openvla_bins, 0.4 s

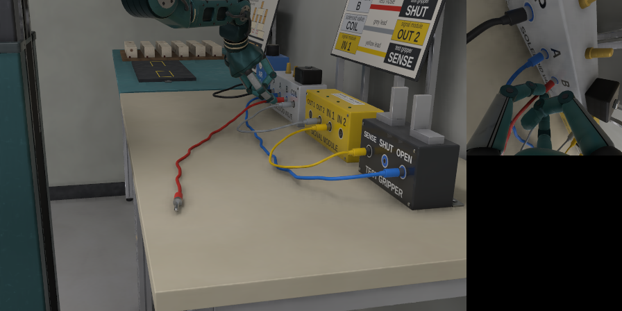R 99 -149 1403, 61 74 28, 61 -22 -76, 14, tips 0 -6 146, -19 -11 99, -15 9 152. Base. Camera 1145, 1 -96 -29

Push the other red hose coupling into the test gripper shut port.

128 128 128 128 128 128 42 128 122 128 128 128 128 129 128 128 128 128 128
